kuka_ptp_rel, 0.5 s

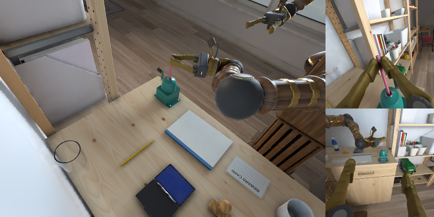R joints 130 45 30 124 61 -36 44, 406 -59 229, 13 98 -14, 95 -16 -25, 100. L joints 104 62 52 132 -8 104 115, 497 389 202, 82 57 0, 57 -82 0, 5. Torso joints 323. Camera 142 822 596, 42 -48 -77, -69 -72 8

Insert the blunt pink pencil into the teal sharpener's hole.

L: PTP_REL {A1 -1.01, A2 -0.53, A3 -0.40, A4 -0.61, A5 -0.65, A6 0.23, A7 0.95}
L: GRIP(0.0)
